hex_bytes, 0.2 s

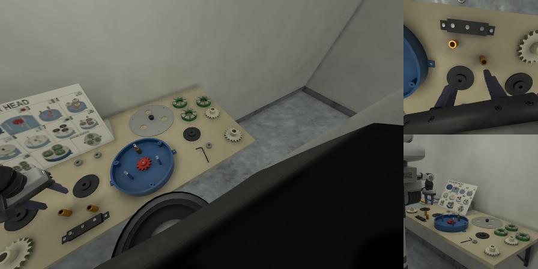R -491 479 107, 0 100 1, -63 0 -78, 52. Base. Camera 603, 0 79 61, 100 0 0

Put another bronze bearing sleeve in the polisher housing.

7F892B9267F881E79987B800800800
